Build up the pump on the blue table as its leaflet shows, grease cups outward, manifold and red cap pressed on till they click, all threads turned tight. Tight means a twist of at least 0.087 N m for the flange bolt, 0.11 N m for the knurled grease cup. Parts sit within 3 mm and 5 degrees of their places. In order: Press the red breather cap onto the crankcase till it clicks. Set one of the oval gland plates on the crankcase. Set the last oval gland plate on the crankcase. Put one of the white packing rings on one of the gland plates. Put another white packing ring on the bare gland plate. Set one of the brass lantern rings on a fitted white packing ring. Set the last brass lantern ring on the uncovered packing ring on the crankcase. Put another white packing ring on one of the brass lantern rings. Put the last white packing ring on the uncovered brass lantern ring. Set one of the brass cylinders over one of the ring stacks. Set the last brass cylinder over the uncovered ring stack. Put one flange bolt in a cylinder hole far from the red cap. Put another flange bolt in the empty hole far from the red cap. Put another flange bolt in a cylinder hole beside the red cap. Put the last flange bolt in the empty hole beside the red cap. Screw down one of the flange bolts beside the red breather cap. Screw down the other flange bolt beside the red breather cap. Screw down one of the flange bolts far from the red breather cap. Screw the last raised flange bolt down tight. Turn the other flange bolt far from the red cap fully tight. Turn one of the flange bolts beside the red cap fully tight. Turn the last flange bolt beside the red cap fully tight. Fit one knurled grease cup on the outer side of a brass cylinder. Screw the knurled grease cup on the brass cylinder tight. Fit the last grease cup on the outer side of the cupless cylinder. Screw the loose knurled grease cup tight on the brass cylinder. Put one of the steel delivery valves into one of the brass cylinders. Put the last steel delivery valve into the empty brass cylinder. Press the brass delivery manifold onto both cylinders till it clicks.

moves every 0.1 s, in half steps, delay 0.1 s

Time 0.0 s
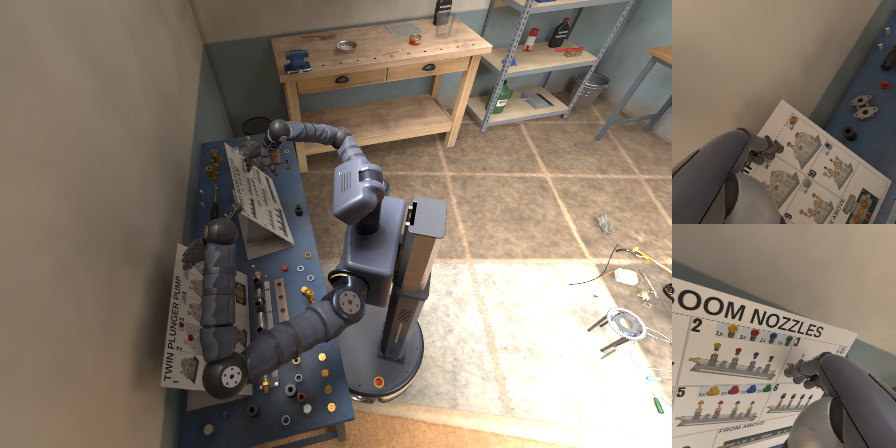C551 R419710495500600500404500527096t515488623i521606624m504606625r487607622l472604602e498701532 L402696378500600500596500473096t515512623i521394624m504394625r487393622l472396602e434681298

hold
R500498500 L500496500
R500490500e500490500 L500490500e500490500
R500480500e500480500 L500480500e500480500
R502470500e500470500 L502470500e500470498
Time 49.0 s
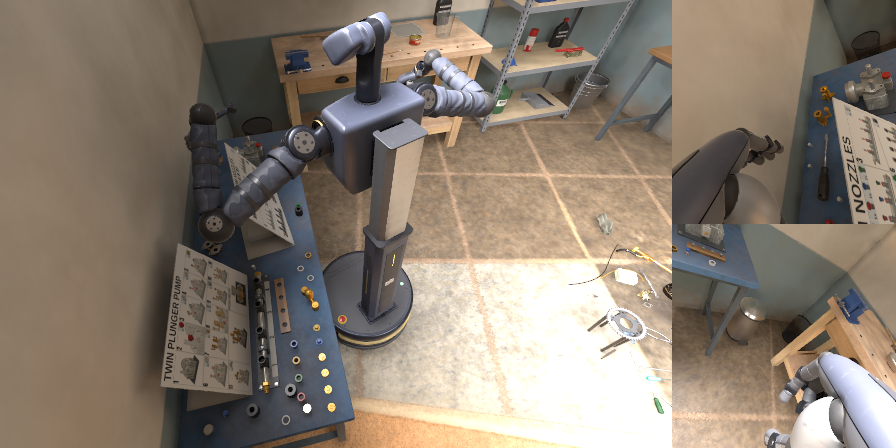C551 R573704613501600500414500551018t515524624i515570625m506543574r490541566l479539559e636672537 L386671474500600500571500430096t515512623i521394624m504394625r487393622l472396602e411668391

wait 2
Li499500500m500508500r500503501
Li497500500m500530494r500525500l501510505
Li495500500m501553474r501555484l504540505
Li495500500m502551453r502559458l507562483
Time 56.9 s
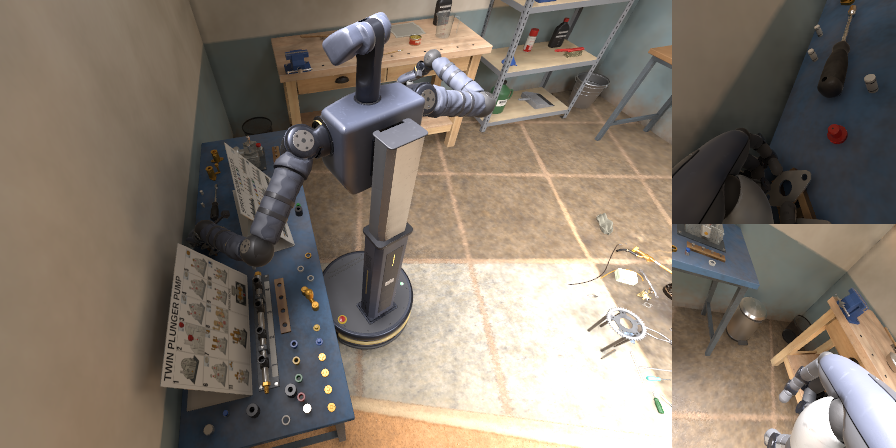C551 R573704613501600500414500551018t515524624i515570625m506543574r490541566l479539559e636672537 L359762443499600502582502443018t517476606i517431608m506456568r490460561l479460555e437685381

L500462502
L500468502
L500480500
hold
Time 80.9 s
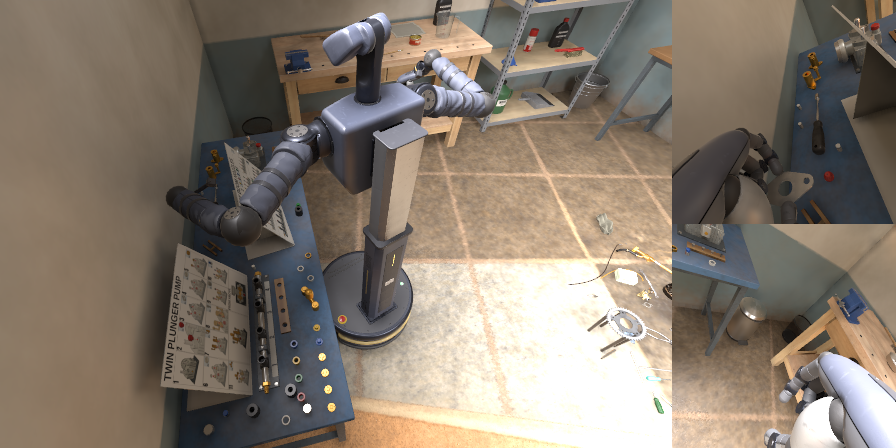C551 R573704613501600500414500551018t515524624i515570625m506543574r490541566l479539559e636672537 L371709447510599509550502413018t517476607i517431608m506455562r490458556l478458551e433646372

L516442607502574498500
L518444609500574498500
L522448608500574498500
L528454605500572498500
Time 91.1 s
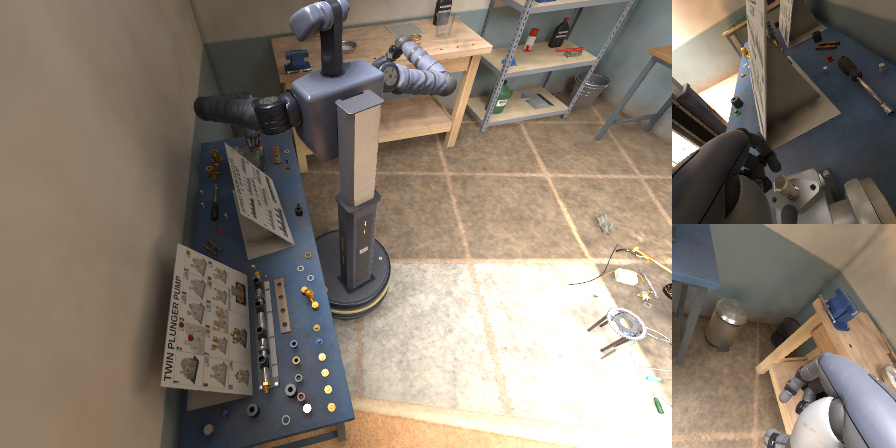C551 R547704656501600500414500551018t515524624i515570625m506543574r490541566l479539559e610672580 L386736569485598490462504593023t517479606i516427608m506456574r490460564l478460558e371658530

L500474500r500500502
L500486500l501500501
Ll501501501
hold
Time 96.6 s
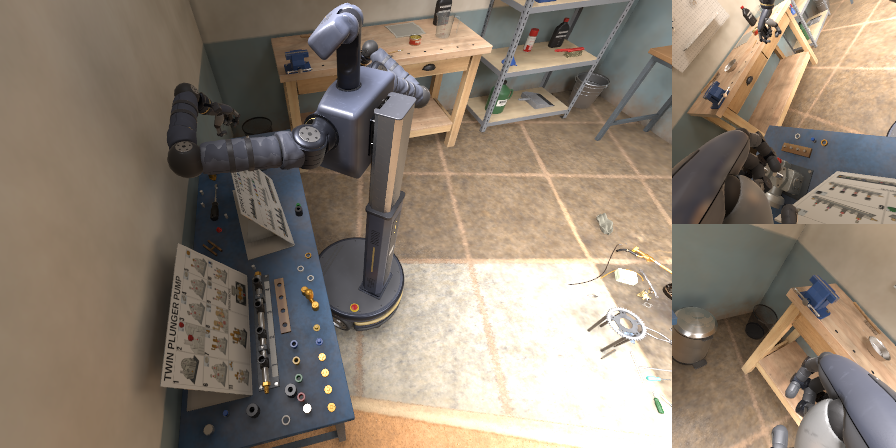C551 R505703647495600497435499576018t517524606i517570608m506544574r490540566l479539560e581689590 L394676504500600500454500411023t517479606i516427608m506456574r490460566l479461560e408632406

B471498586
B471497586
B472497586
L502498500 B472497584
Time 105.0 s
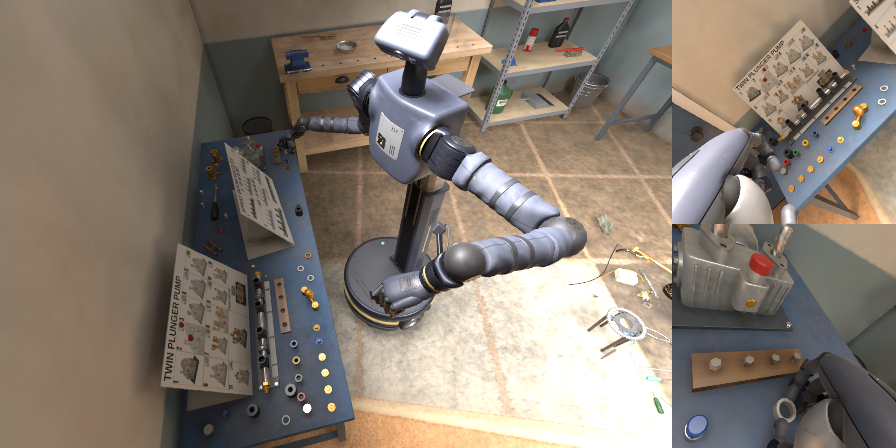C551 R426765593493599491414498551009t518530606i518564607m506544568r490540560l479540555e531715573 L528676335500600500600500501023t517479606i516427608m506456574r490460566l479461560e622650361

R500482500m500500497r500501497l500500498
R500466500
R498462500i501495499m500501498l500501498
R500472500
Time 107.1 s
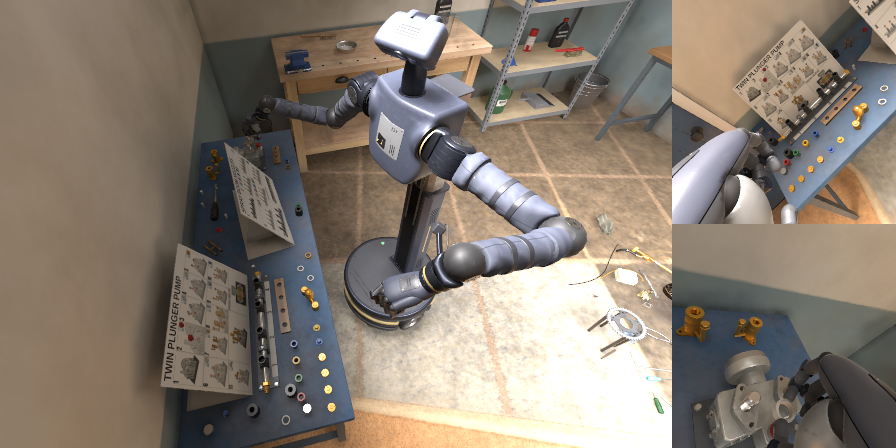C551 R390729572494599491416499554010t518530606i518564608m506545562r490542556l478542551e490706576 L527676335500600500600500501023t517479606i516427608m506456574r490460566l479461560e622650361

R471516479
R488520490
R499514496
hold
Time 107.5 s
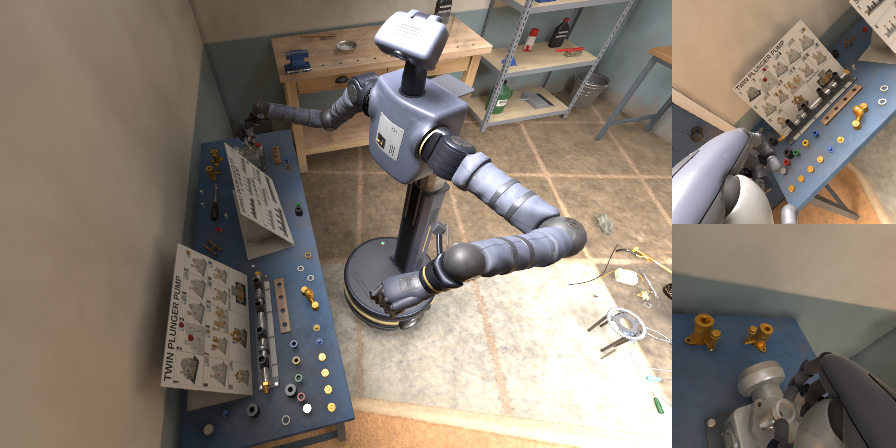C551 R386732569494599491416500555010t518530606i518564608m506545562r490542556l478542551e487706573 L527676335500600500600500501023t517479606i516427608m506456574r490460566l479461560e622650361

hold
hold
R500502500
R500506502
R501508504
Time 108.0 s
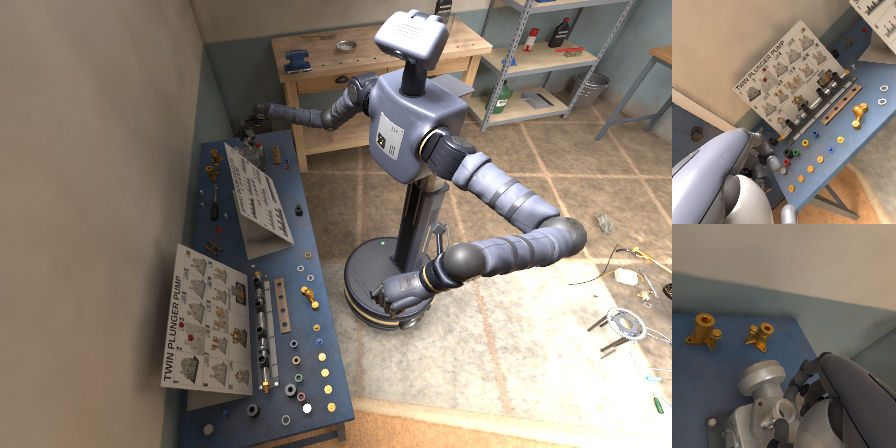C551 R386732569493599491416499554010t518530606i518564608m506545562r490542556l478542551e487707573 L527676335500600500600500501023t517479606i516427608m506456574r490460566l479461560e622650361

R502510502
R502510502
R500512500
R500512500
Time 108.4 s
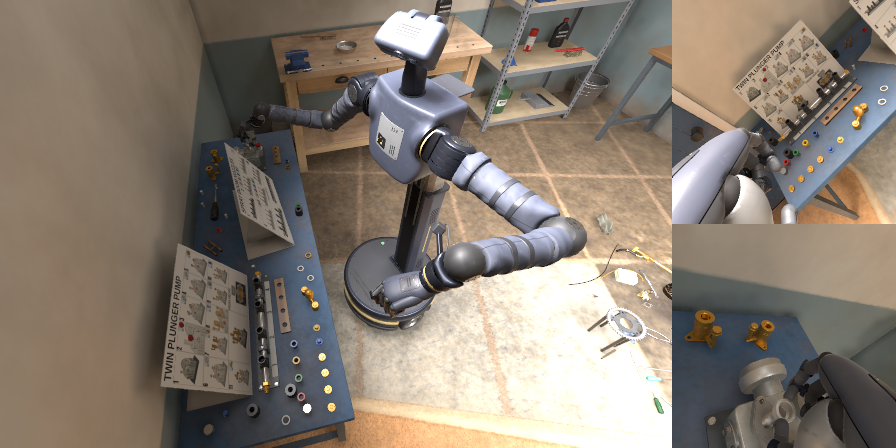C551 R386734570493599491416499554010t518530606i518564608m506545562r490542556l478542551e488707573 L528676335500600500600500501023t517479606i516427608m506456574r490460566l479461560e622650361

R500510500
R500510500
R500510500
R500512502
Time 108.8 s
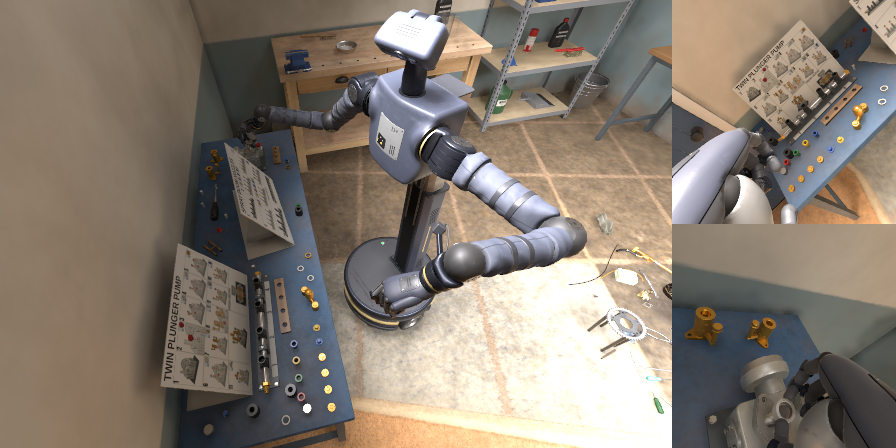C551 R386736570493599491416499554010t518530606i518564608m506545562r490542556l478542551e488708572 L528676335500600500600500501023t517479606i516427608m506456574r490460566l479461560e622650361

R500510502
R500510500
R500510500
R500512500
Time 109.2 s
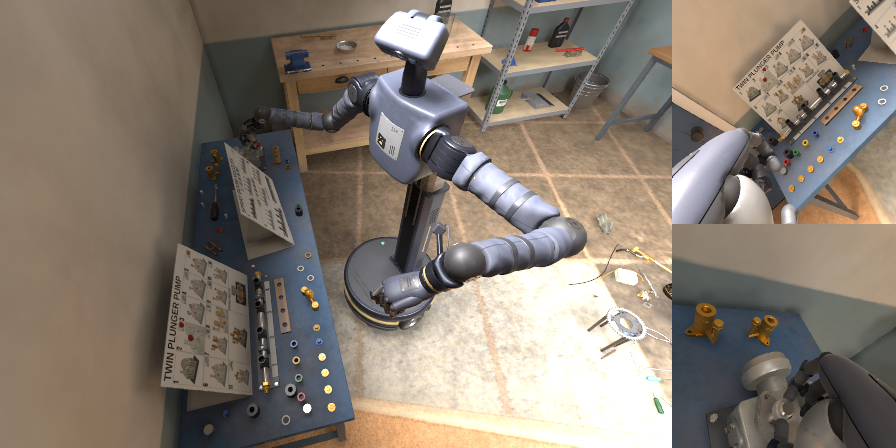C551 R386739570493599491416500554010t518530606i518564608m506545562r490542556l478542551e489708572 L528676335500600500600500501023t517479606i516427608m506456574r490460566l479461560e622650361

R500510500
R500510500
R500510500
R500512502
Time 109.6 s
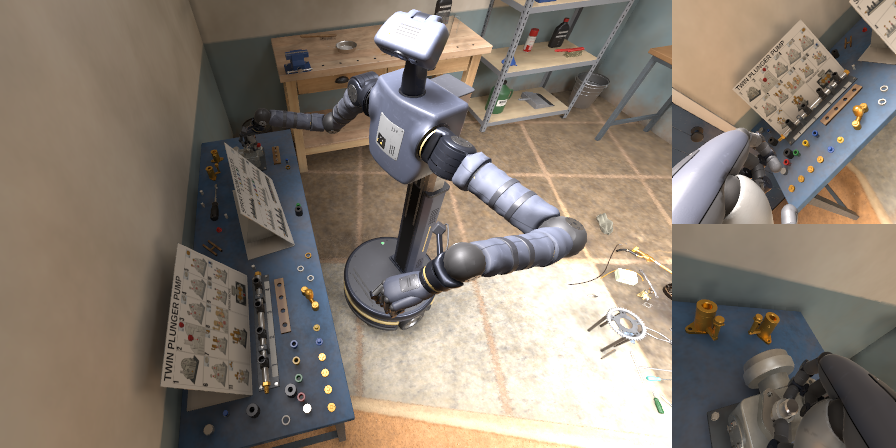C551 R386741570493599491416499554010t518530606i518564608m506545562r490542556l478542551e489709571 L528676335500600500600500501023t517479606i516427608m506456574r490460566l479461560e622650361

R500512502
R500510500
hold
hold
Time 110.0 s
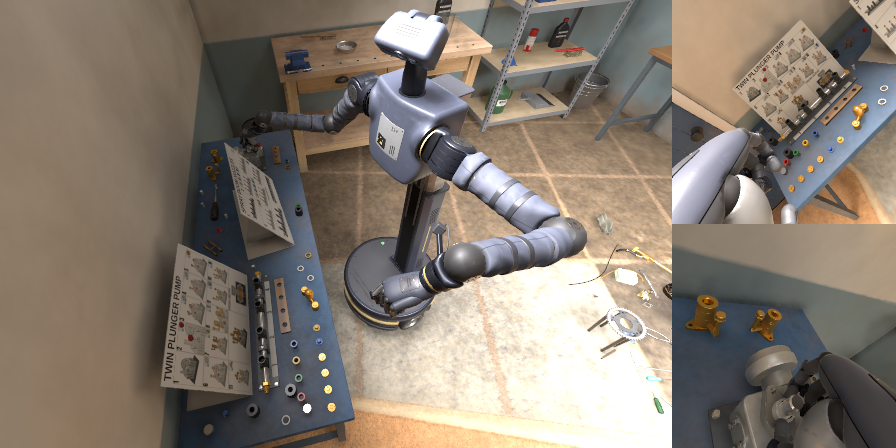C551 R386743570493599491416500554010t518530606i518564608m506545562r490542556l478542551e489709571 L528676335500600500600500501023t517479606i516427608m506456574r490460566l479461560e622650361

hold
Rt500502499i500498499
Rt500500499i500499500
Rt500498500i500502500
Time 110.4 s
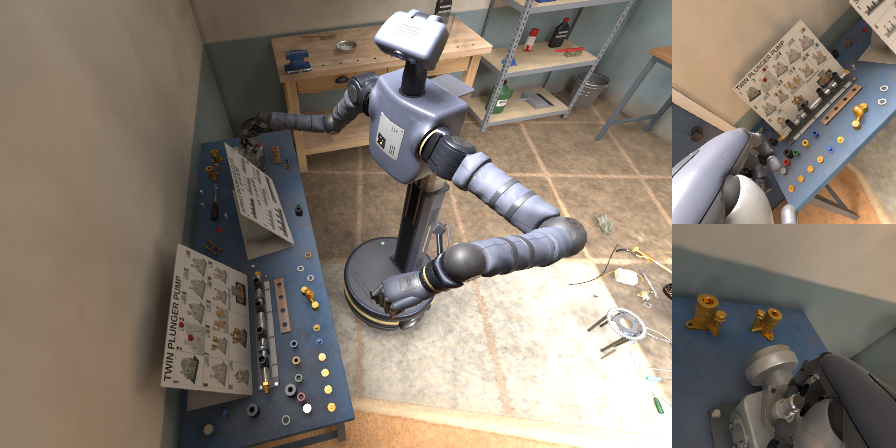C551 R386743570493599491416499554010t518530606i518564608m506545562r490542556l478542551e489709571 L527676335500600500600500501023t517479606i516427608m506456574r490460566l479461560e622650361

Rt500497501i500503500
Rt500496500i500504499
Rt499496500
Ri500502500
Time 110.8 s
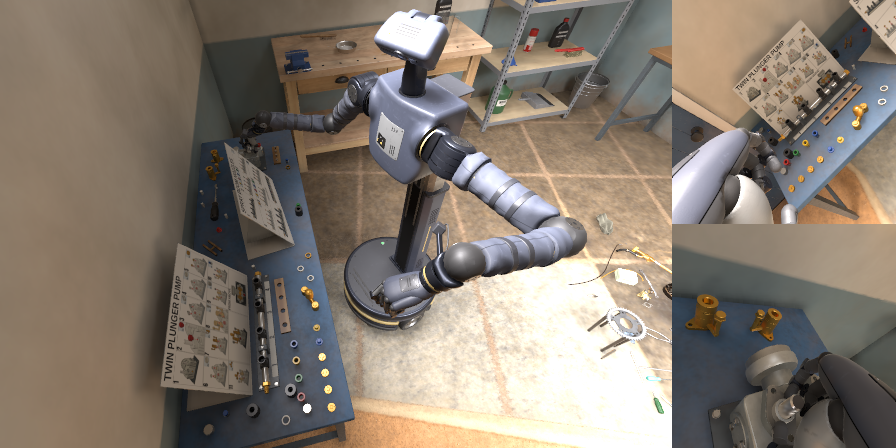C551 R386743570493599490416499554015t518526606i518568607m506545562r490542556l478542551e489709571 L527676335500600500600500501023t517479606i516427608m506456574r490460566l479461560e622650361

hold
R500492500
R500476500
R500460500
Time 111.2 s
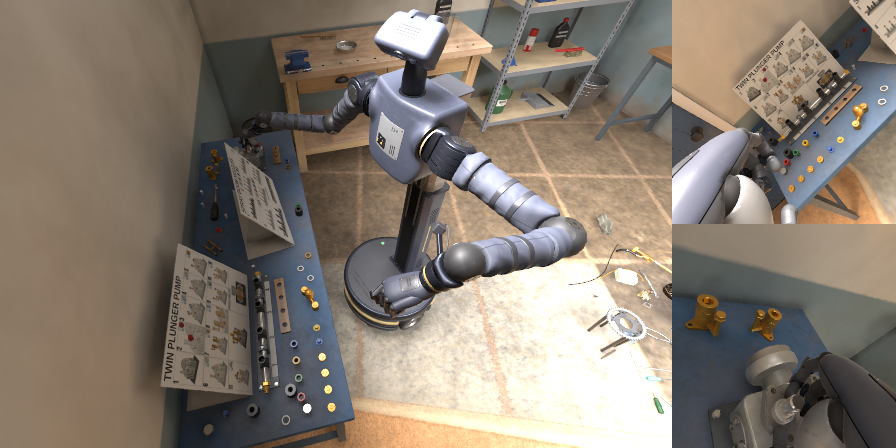C551 R386742570493599491416500555018t517524606i518569608m506545562r490542556l478542551e489709571 L527676335500600500600500501023t517479606i516427608m506456574r490460566l479461560e622650361

R500454500m500499505r500498503l500500502
R500460500i499501500m500498507r500498506l501498505
R500470500m500498508r500499505l501496505
R500480500m500500506r500500503l501498505
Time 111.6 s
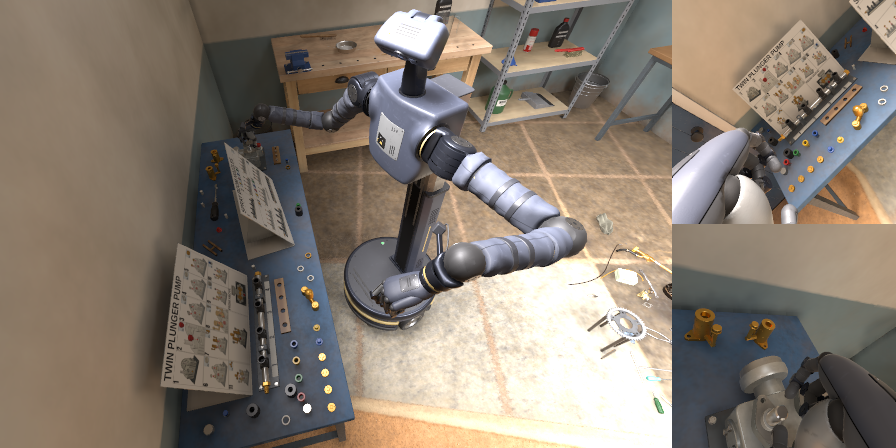C551 R386733570493599491416499555017t517524606i517569608m506543568r490540560l478541554e487707573 L528676335500600500600500501023t517479606i516427608m506456574r490460566l479461560e622650361

Rm500501505r500500502l500500503
Rr500500502l500500503
Rr500500502
Rr500500502
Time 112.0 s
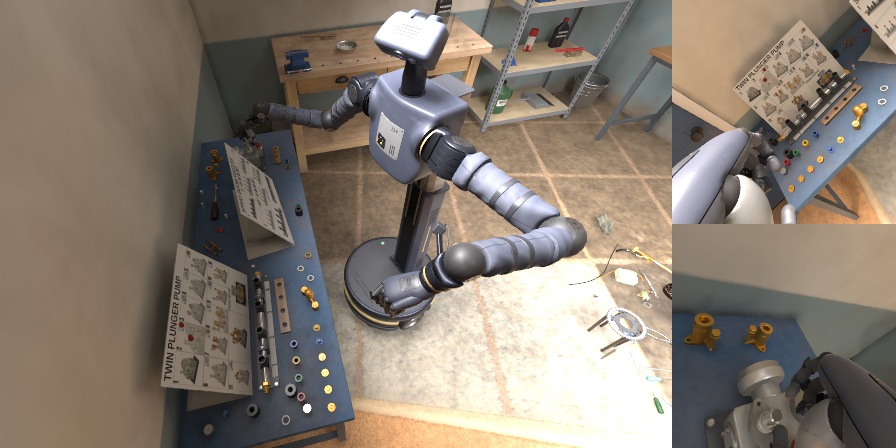C551 R386732570493599491416499554018t517524606i517570608m506544574r490541563l478539559e487707573 L528676335500600500600500501023t517479606i516427608m506456574r490460566l479461560e622650361

R500488500r500500502
R500468500r500500502
R506444491500498502500e491482514
R514422470500496502500
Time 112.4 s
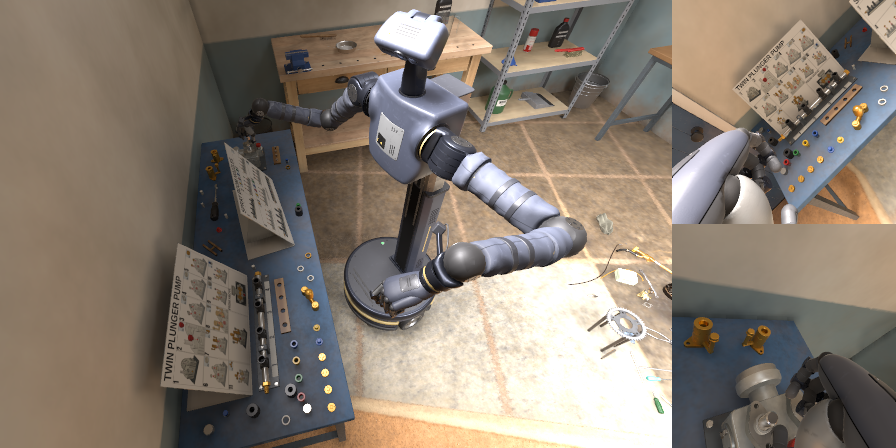C551 R387725569493599491416499554018t517524606i517570608m506544574r490540566l478539559e486705574 L527676335500600500600500501023t517479606i516427608m506456574r490460566l479461560e622650361

R527426441500494500500
R541450410500492498500
R552478387500488498500
R555492378500488500500
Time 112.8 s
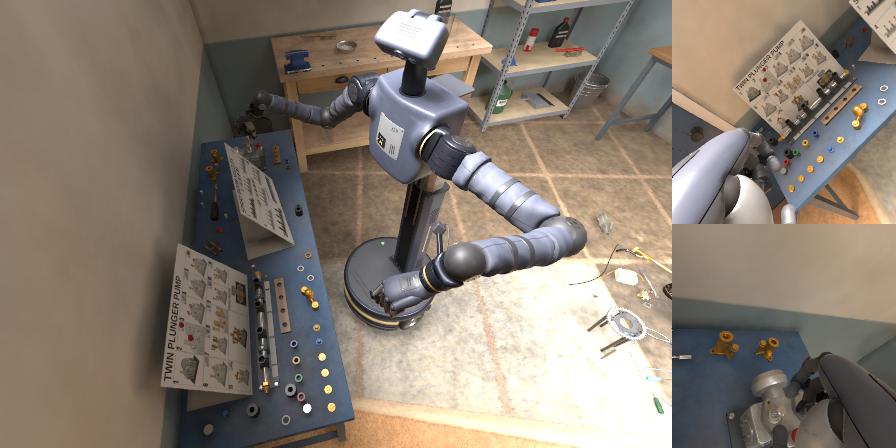C551 R394714552493599491413499549018t517524606i517570608m506544574r490540566l478539559e485705573 L528676335500600500600500501023t517479606i516427608m506456574r490460566l479461560e622650361

R557500378500488500500
R555502380500488500500e495520466
R555502380500488498500e488518464
R555502378498488498500
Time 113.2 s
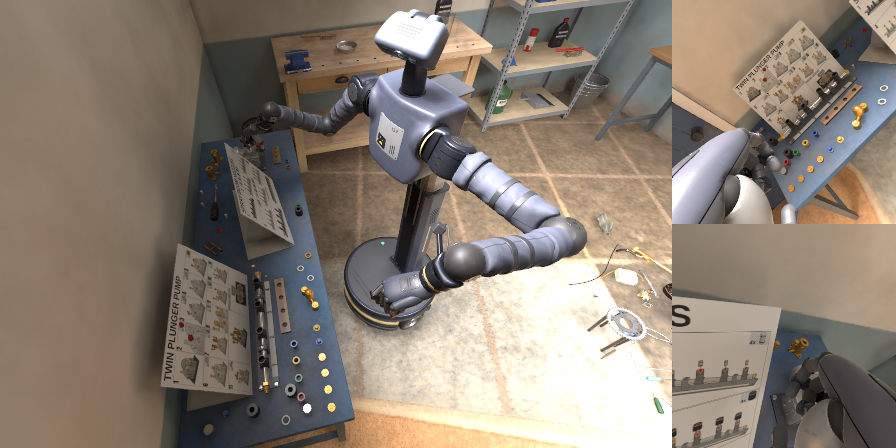C551 R406714526493599491409498541018t517524606i517570608m506544574r490540566l478539559e484710565 L528676335500600500600500501023t517479606i516427608m506456574r490460566l479461560e622650361

R555502378498486498500
R555502380500486500500
R555504380500488500500
R557506380500488500500
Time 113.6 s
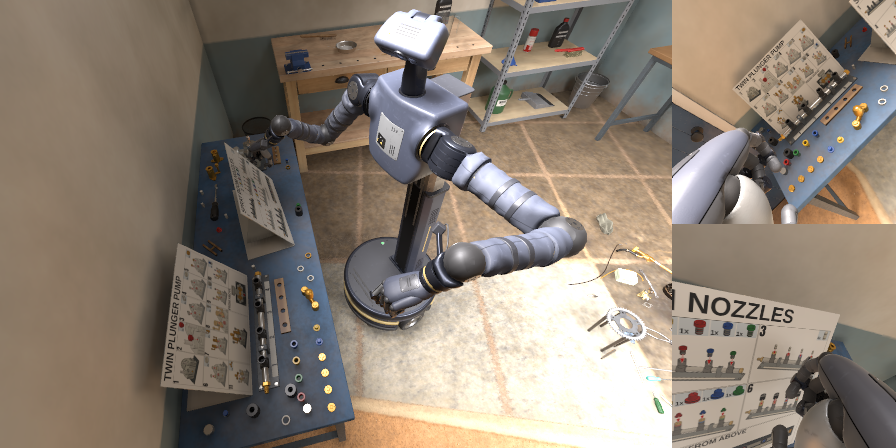C551 R418715501494599490406498533018t517524606i517570608m506544574r490540566l478539559e480715552 L528676335500600500600500501023t517479606i516427608m506456574r490460566l479461560e622650361

R557508382500486498500e489514427
R555512382498486498500e493512426
R556516384498488500500
R558518384500488500500
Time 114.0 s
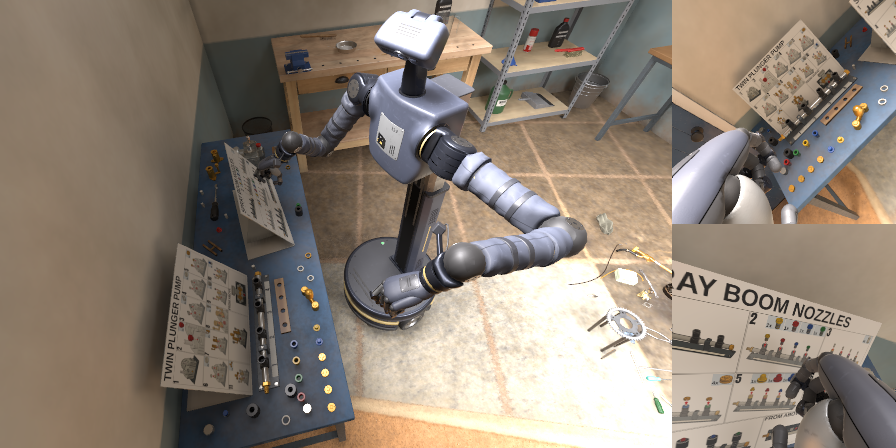C551 R430717475495599489403498524018t517524606i517570608m506544574r490540566l478539559e479718536 L527676335500600500600500501023t517479606i516427608m506456574r490460566l479461560e622650361

R558518384500486500500
R555520382498486500500
R556520384498486500500
R558522384500486500500e516498421
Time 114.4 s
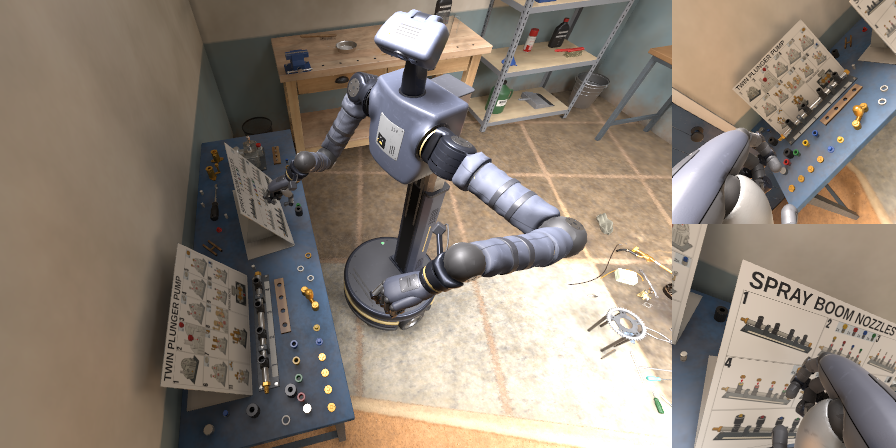C551 R442721450496599489401497514018t517524606i517570608m506544574r490540566l478539559e482719518 L528676335500600500600500501023t517479606i516427608m506456574r490460566l479461560e622650361

R556524386500486500500e519494425
R557532388498488500500e526494429
R552548395498488498500e523494444
R545568411498490500500e497488466
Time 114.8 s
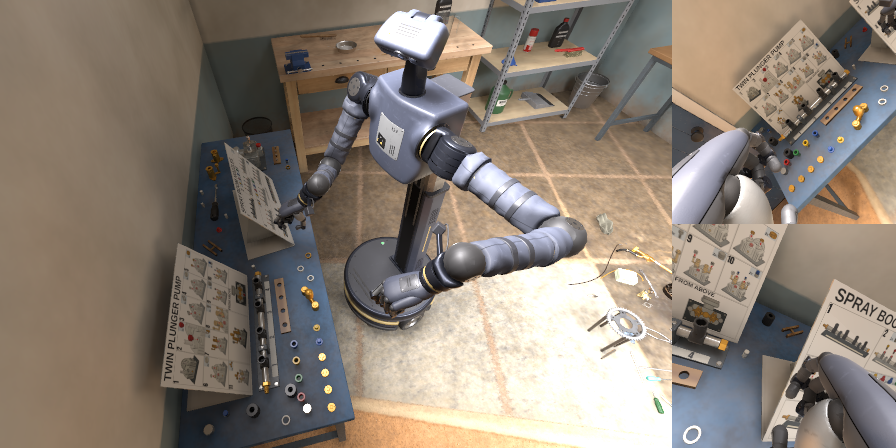C551 R454729426497599489400497505018t517524606i517570608m506544574r490540566l478539559e487718503 L528676335500600500600500501023t517479606i516427608m506456574r490460566l479461560e622650361

R530584439498492500500e485490489
R513592473e498502509
R503586493e510510516
R498572502
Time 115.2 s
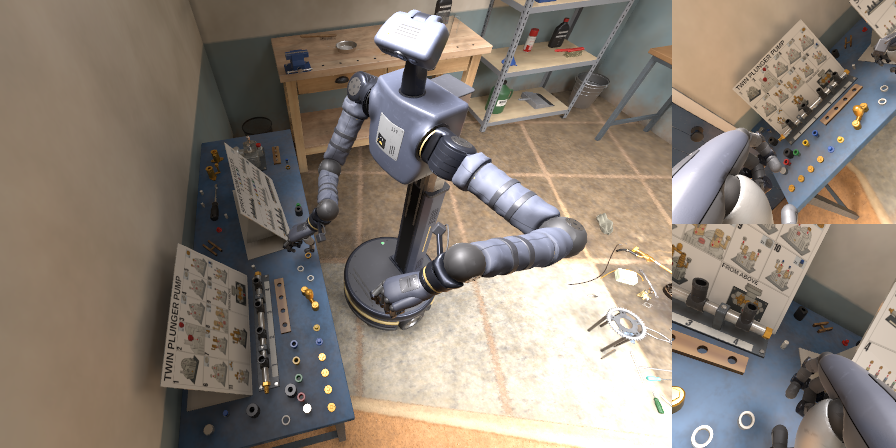C551 R458747417497599488400497502018t517524606i517570608m506544574r490540566l478539559e486717502 L527676335500600500600500501023t517479606i516427608m506456574r490460566l479461560e622650361

R499556504
R500540502
R500524500
hold
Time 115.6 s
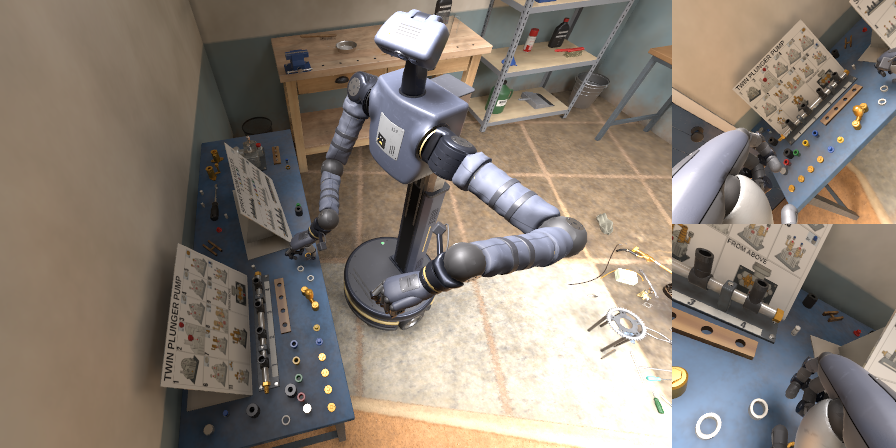C551 R458756418497599488400497502018t517524606i517570608m506544574r490540566l478539559e488719504 L528676335500600500600500501023t517479606i516427608m506456574r490460566l479461560e622650361

hold
hold
hold
R494510489
R491522477502500498500e488488480
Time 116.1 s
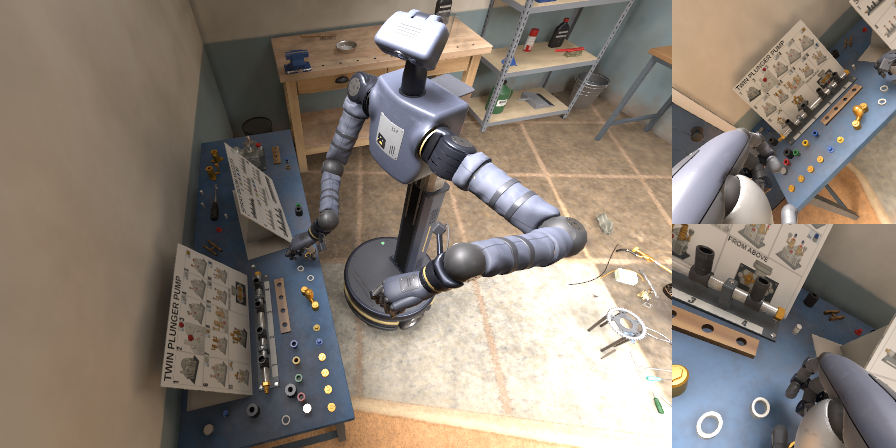C551 R458756418497599488400497502018t517524606i517570608m506544574r490540566l478539559e488719503 L528676335500600500600500501023t517479606i516427608m506456574r490460566l479461560e622650361

R491532477e480484482
R493538485e487490488
R497534495
R500524500
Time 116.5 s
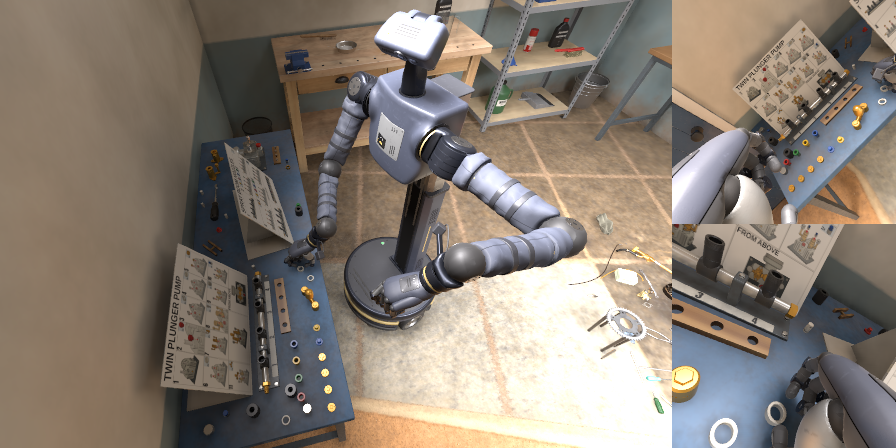C551 R456763413498599489400498502018t517524606i517570608m506544574r490540566l478539559e486717500 L527676335500600500600500501023t517479606i516427608m506456574r490460566l479461560e622650361

hold
R500504500
hold
hold
Rt501504500i501496500
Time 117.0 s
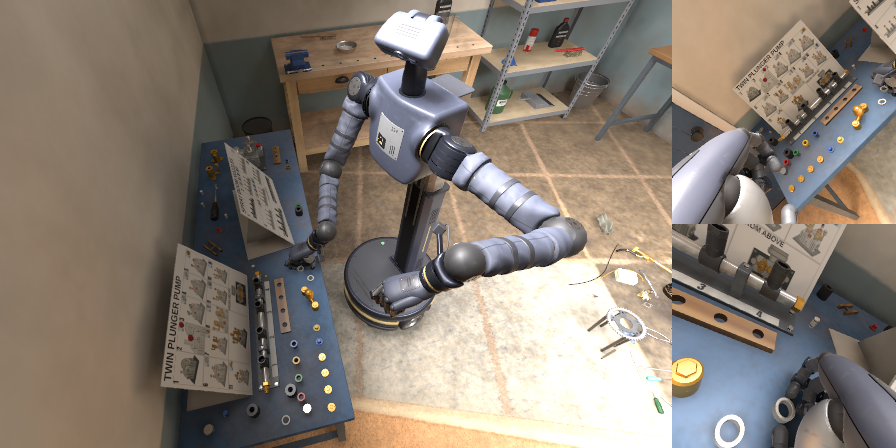C551 R456766413498599489400498502018t517524606i517570608m506544574r490540566l478539559e487717500 L528676335500600500600500501023t517479606i516427608m506456574r490460566l479461560e622650361

Rt501509500i501492500
Rt500502499i500498499m500500499r500500499
Rt500504499i500497498m500500497r500500497l501500497
hold
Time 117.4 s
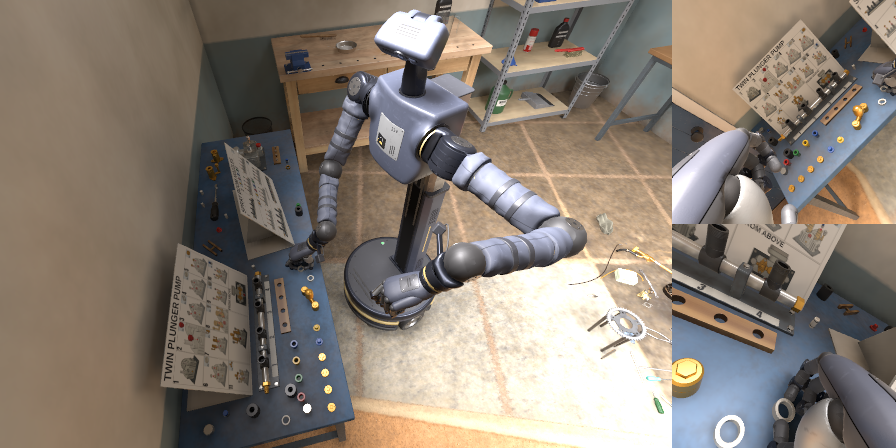C551 R456766413498599489400498502011t517529606i518566607m506544573r490540565l478539559e487717500 L528676335500600500600500501023t517479606i516427608m506456574r490460566l479461560e622650361

Rm500500497r500500497
Rt501503499i501497499m500500497r500500497l501501497
Rm500500497
Ri500496499m500500497r500500497
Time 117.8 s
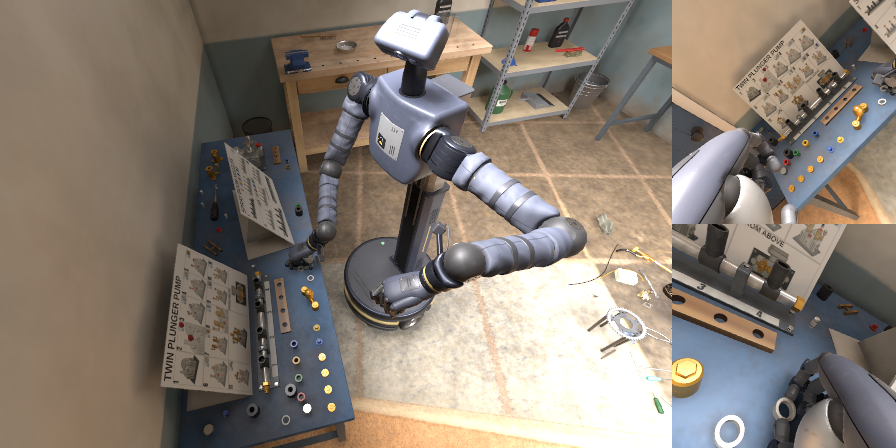C551 R456766413498599489400498502009t518530606i518565607m506544569r490540561l479540555e487717500 L528676335500600500600500501023t517479606i516427608m506456574r490460566l479461560e622650361

R500496500t500503499m500500497r500501497l500500498
R500480500m500500497l500500498
R500466500t500504499i501496499m500500497r500501497
R500464500m500500497l500501498
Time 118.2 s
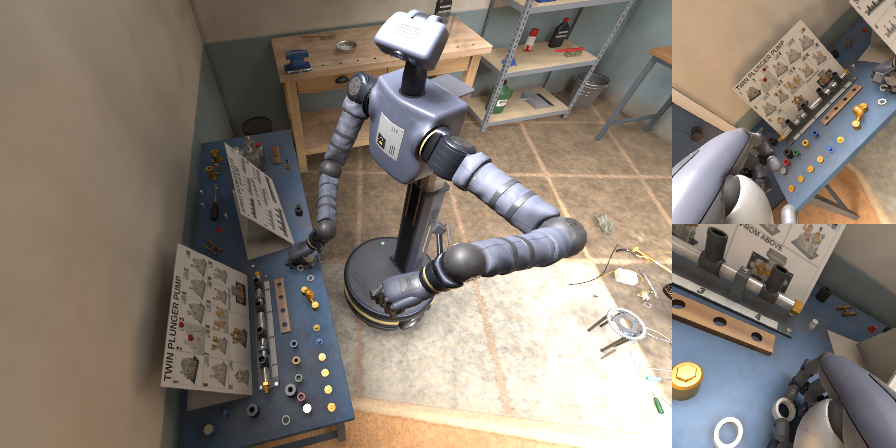C551 R456762413498599488400498502009t518530606i518565607m506544565r490541558l479540553e486717500 L528676335500600500600500501023t517479606i516427608m506456574r490460566l479461560e622650361

R500472500
R500484500
Ri500495499m500501499r500501499l500501500
hold
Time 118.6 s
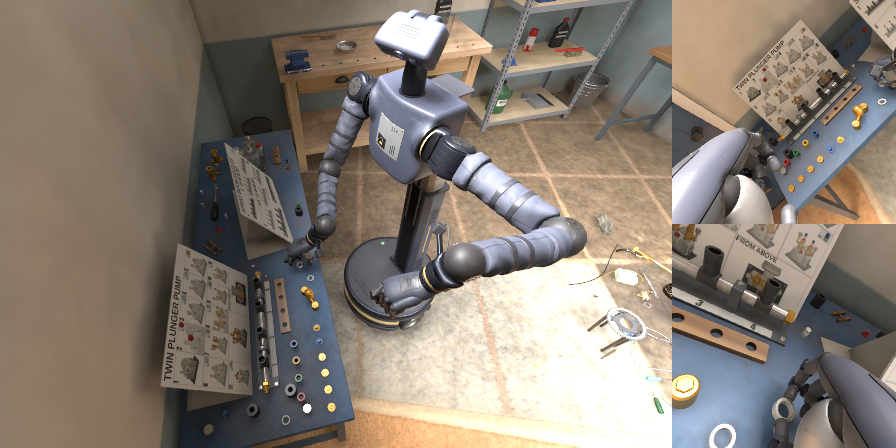C551 R456758413498599489400498502009t518530606i518564607m506544563r490542556l478541551e485716500 L528676335500600500600500501023t517479606i516427608m506456574r490460566l479461560e622650361

hold
Re492496502
Re470484502
Re447470503
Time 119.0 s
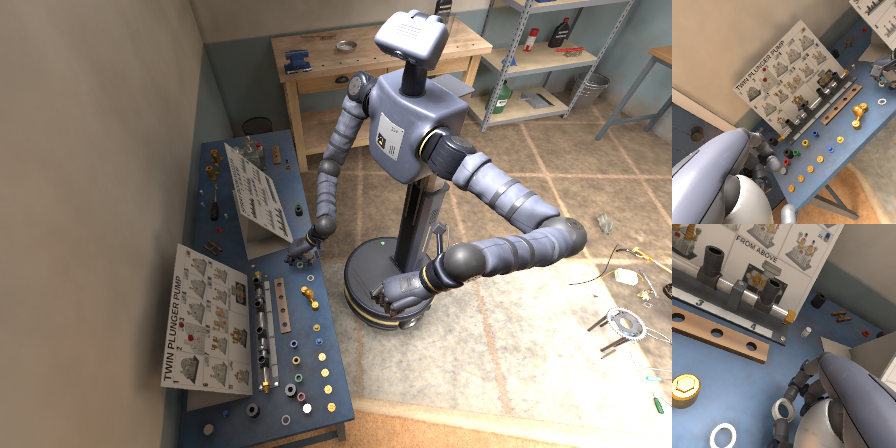C551 R456758413498599488400498502009t518530606i518564608m506545562r490542556l478542551e483715500 L528676335500600500600500501023t517479606i516427608m506456574r490460566l479461560e622650361

Re438460498
Re440454496
Re443450491
Re447448489
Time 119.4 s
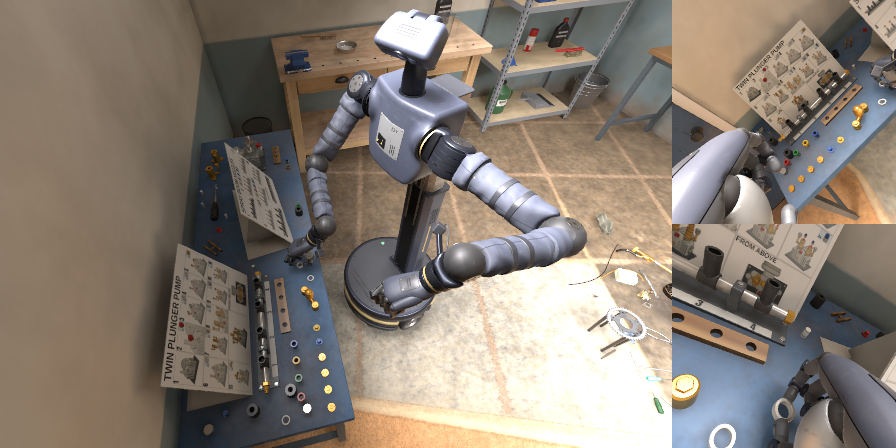C551 R456758413498599488400498502009t518530606i518564608m506545562r490542556l478542551e470706499 L527676335500600500600500501023t517479606i516427608m506456574r490460566l479461560e622650361

R500498500e452446485
Re458444482
Re461442479
Re475460487
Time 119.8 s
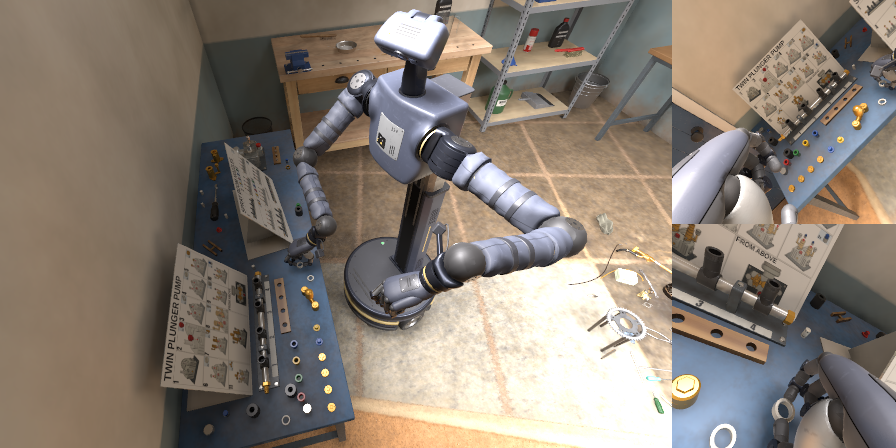C551 R456758413498599488400498502009t518530606i518564608m506545562r490542556l478542551e461694495 L528676335500600500600500501023t517479606i516427608m506456574r490460566l479461560e622650361

hold
hold
R500496502
R500480502
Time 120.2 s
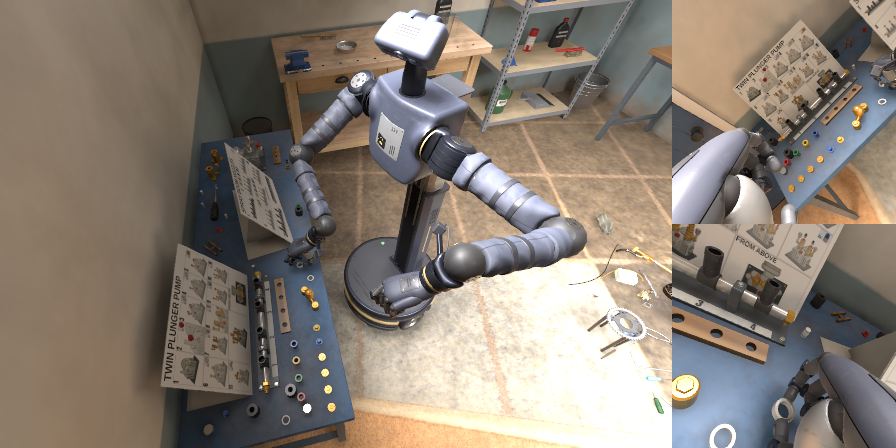C551 R456758413498599488400498502009t518530606i518564608m506545562r490542556l478542551e460692494 L528676335500600500600500501023t517479606i516427608m506456574r490460566l479461560e622650361

R500456500
R498424500e478466501
R497400507e470456504
R487392527500504500500e463456520
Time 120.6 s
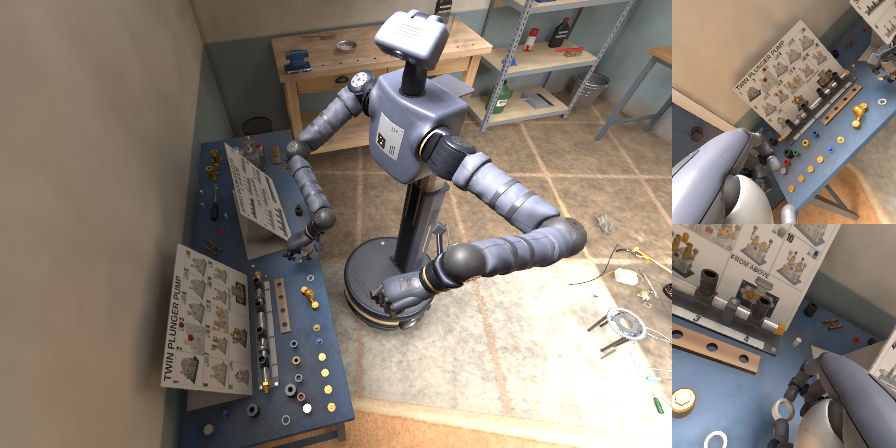C551 R456743414498599488400498502009t518530606i518564608m506545562r490542556l478542551e456686495 L527676335500600500600500501023t517479606i516427608m506456574r490460566l479461560e622650361

R476400554500510500500e459460541
R462428585500516500500e461472567
R454458605500518500500e465484589
R449484619502520498500e472494602
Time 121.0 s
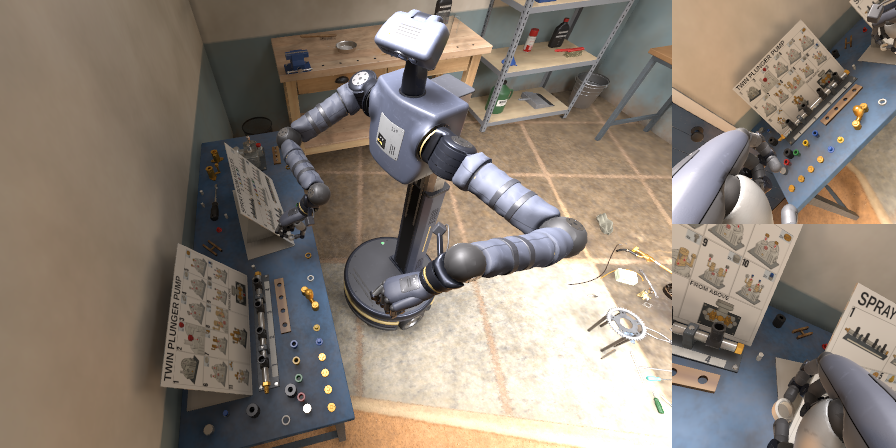C551 R449727430497599488401498511009t518530606i518564608m506545562r490542556l478542551e447680508 L528676335500600500600500501023t517479606i516427608m506456574r490460566l479461560e622650361

R447496621502522500500e479494606
R447502621500522500500e486490611
R449502619500522500500
R449502619502522500500
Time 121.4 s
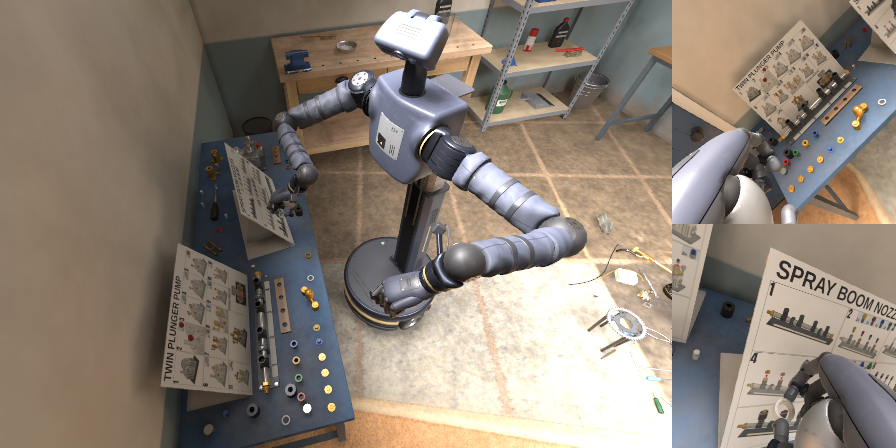C551 R438727455495599488404498527009t518530606i518564608m506545562r490542556l478542551e444678532 L527676335500600500600500501023t517479606i516427608m506456574r490460566l479461560e622650361

R449502619502522500500
R449502621500522500500e515472611
R449500621500522500500e520464606
R449500619500522500500
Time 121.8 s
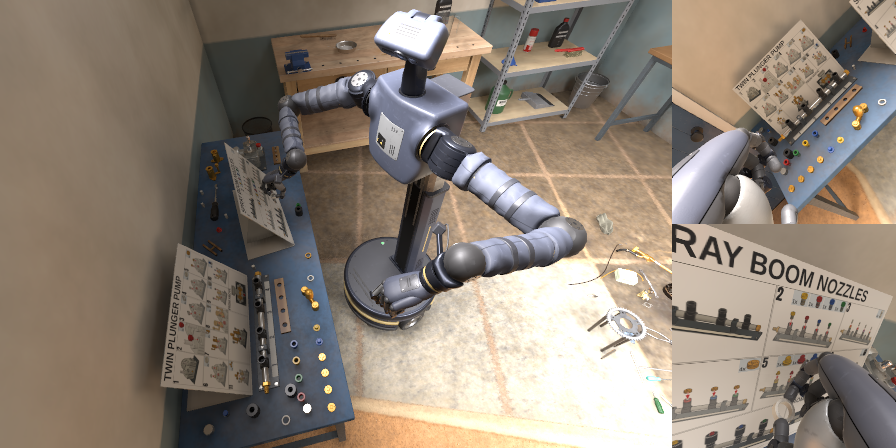C551 R427727481493599489409498542009t518530606i518564608m506545562r490542556l478542551e448673556 L527676335500600500600500501023t517479606i516427608m506456574r490460566l479461560e622650361

R449502617502520500500
R449502619502520500500
R449500619500522500500
R449500619500522500500
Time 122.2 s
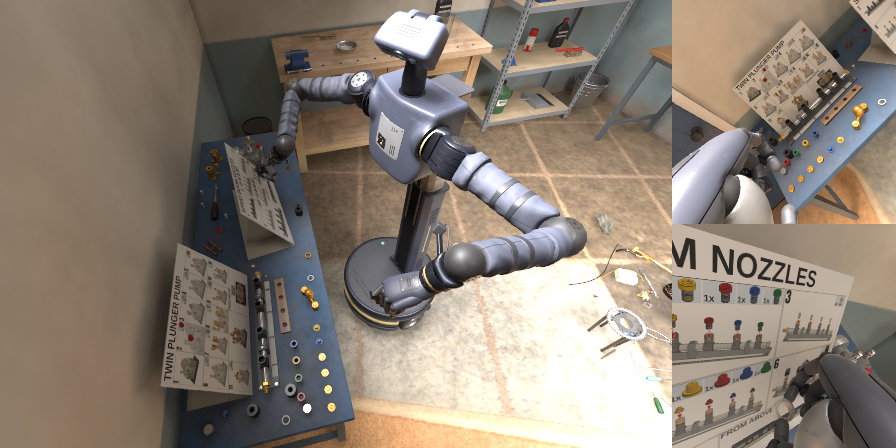C551 R416727506492599491417499556009t518530606i518564608m506545562r490542556l478542551e456666575 L527676335500600500600500501023t517479606i516427608m506456574r490460566l479461560e622650361

R449500619500522500500e542456565
R449500619500522502500
R449500619500522502500
R451502618500522500500
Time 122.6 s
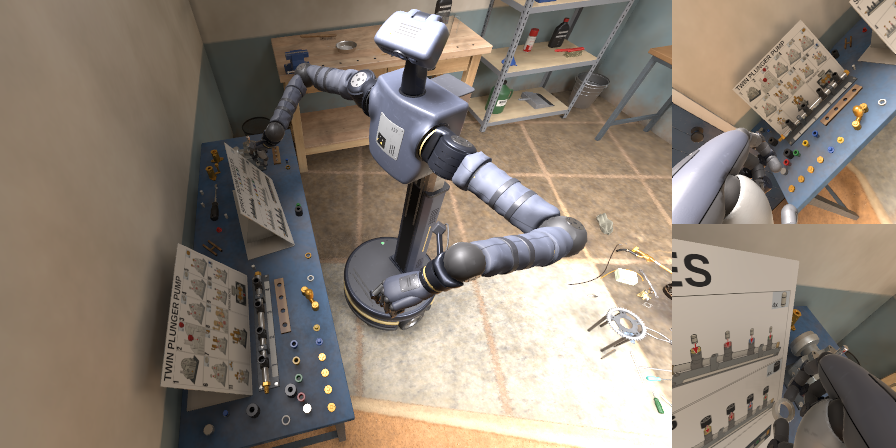C551 R406727532491599492427498568009t518530606i518564608m506545562r490542556l478542551e465658587 L528676335500600500600500501023t517479606i516427608m506456574r490460566l479461560e622650361

R449500619500522500500
R449500619500520500500
R449502617500520500500t499504499i501495497r499501500
R450500614500520502500
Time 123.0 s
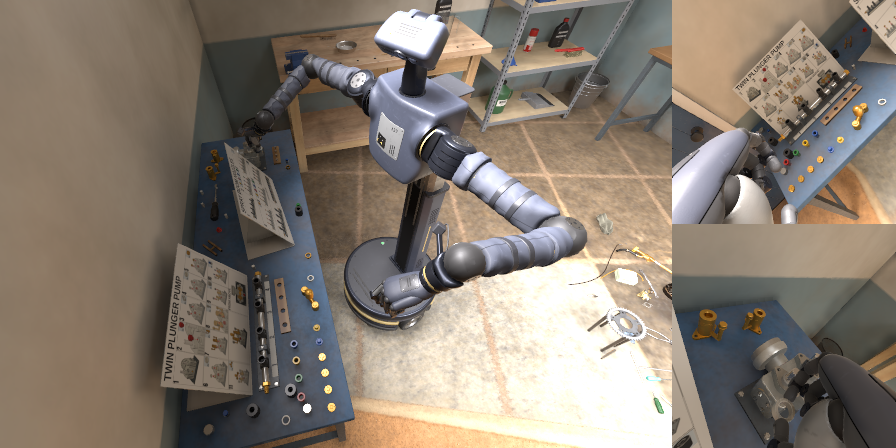C551 R395728557490599493438499579009t517530606i518564608m506545562r490542556l478542551e471653593 L528676335500600500600500501023t517479606i516427608m506456574r490460566l479461560e622650361

R453500610500520502500
R459502598502518500500
R463504587502516500500
R469506570500514502500
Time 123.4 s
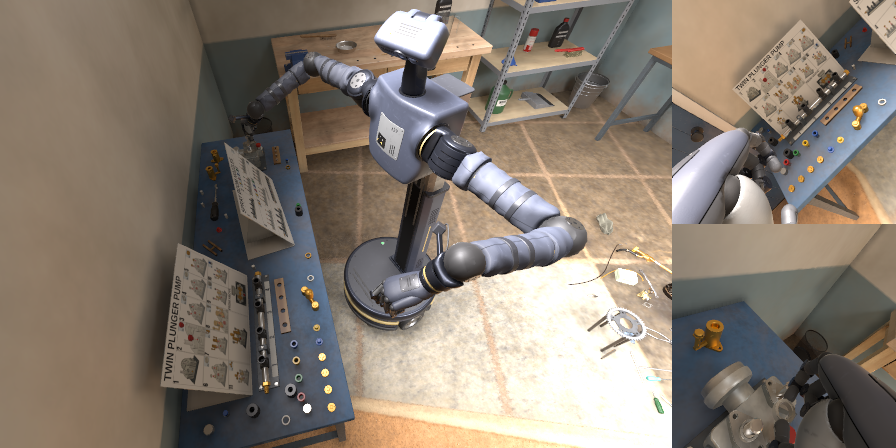C551 R385728579489599495449499586010t516530606i518564607m506545562r489543556l478542551e472653593 L528676335500600500600500501023t517479606i516427608m506456574r490460566l479461560e622650361

R476508554500510502500
R486514531500506502500
R493518514
R499514504
